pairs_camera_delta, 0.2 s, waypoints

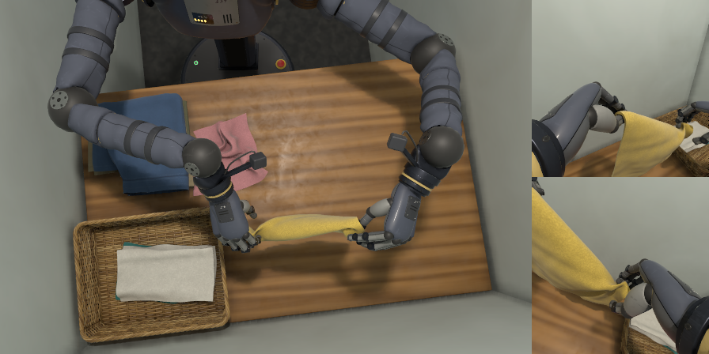R -27 109 851, 35 25 91, 10 95 -29, 37, tips 15 21 125, 21 73 126, 4 74 125, -13 73 122, -28 74 109. L 172 111 741, -64 40 66, -2 -86 51, 0, tips 16 -40 124, 21 -52 126, 5 -46 124, -13 -47 122, -28 -49 109. Base. Camera 1169, 0 -10 -100

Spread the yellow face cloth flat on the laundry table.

R: position x=-8 y=-1 z=+9 rotation rx=+3.0 ry=+6.6 rz=+0.4 grip=-1 thumb thumb_x=+0 thumb_y=+0 thumb_z=+0 index index_x=-1 index_y=+2 index_z=+0 middle middle_x=+0 middle_y=-4 middle_z=-1 ring ring_x=+0 ring_y=-1 ring_z=+0 little little_x=+0 little_y=+0 little_z=+0 | L: position x=+0 y=+0 z=+0 thumb thumb_x=+6 thumb_y=-42 thumb_z=-26 index index_x=-2 index_y=+27 index_z=-14 middle middle_x=+1 middle_y=+11 middle_z=-6 ring ring_x=+0 ring_y=+0 ring_z=+0 little little_x=+0 little_y=+0 little_z=+0 | base forward=+0 left=+0 turn_left=+0.0
